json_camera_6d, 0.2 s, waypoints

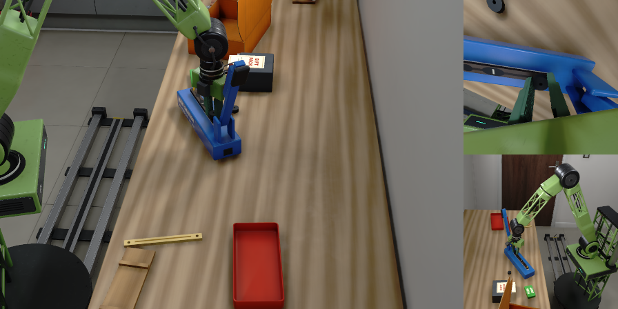R -50 -105 1753, 2 78 63, 73 42 -54, 24. Base. Camera 1088, -2 -78 -62
{"arm": {"position": [-0.050, -0.105, 1.753], "rotation": [0.679, -0.472, 0.562, 0.734, 0.417, -0.536], "gripper": 0.024}, "base": [0.000, 0.000, 0.000]}

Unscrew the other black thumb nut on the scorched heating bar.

{"arm": {"position": [-0.049, -0.105, 1.753], "rotation": [0.392, -0.585, 0.711, 0.920, 0.235, -0.314], "gripper": 0.016}, "base": [0.000, 0.000, 0.000]}
